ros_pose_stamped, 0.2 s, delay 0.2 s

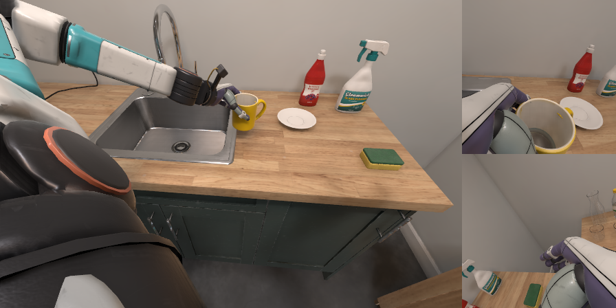R 491 -28 331, 52 74 -42, 76 -63 -18, 93, tips 15 -10 122, 21 103 119, 4 105 123, -13 105 119, -28 101 98. L 477 447 123, 56 -49 -67, -66 -75 0, 74, tips 15 -2 123, 21 -94 122, 3 -87 123, -13 -86 120, -28 -86 105. Camera 96 63 436, 46 55 -69, 77 -64 0
right_pose: {position: {x: 0.4911, y: -0.0280, z: 0.3311}, orientation: {x: -0.782, y: -0.316, z: -0.449, w: 0.295}}
right_gripper: {position: 0.0931}
right_thumb: {thumb_x: 0.0148, thumb_y: -0.0097, thumb_z: 0.1220}
right_index: {index_x: 0.0213, index_y: 0.1034, index_z: 0.1191}
right_middle: {middle_x: 0.0039, middle_y: 0.1051, middle_z: 0.1229}
right_ring: {ring_x: -0.0126, ring_y: 0.1054, ring_z: 0.1195}
right_little: {little_x: -0.0284, little_y: 0.1015, little_z: 0.0984}
left_pose: {position: {x: 0.4768, y: 0.4473, z: 0.1234}, orientation: {x: 0.853, y: -0.324, z: 0.383, w: 0.144}}
left_gripper: {position: 0.0736}
left_thumb: {thumb_x: 0.0148, thumb_y: -0.0019, thumb_z: 0.1231}
left_index: {index_x: 0.0206, index_y: -0.0937, index_z: 0.1218}
left_middle: {middle_x: 0.0035, middle_y: -0.0873, middle_z: 0.1229}
left_ring: {ring_x: -0.0126, ring_y: -0.0861, ring_z: 0.1195}
left_little: {little_x: -0.0278, little_y: -0.0859, little_z: 0.1053}

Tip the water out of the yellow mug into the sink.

right_pose: {position: {x: 0.4909, y: -0.0283, z: 0.3312}, orientation: {x: -0.782, y: -0.316, z: -0.449, w: 0.295}}
left_pose: {position: {x: 0.4291, y: 0.5311, z: 0.1235}, orientation: {x: 0.865, y: -0.295, z: 0.385, w: 0.130}}
left_gripper: {position: 0.0582}
left_thumb: {thumb_x: 0.0178, thumb_y: -0.0464, thumb_z: 0.1135}
left_index: {index_x: 0.0204, index_y: -0.0767, index_z: 0.1237}
left_middle: {middle_x: 0.0041, middle_y: -0.0693, middle_z: 0.1200}
left_ring: {ring_x: -0.0124, ring_y: -0.0823, ring_z: 0.1195}
left_little: {little_x: -0.0278, little_y: -0.0866, little_z: 0.1050}
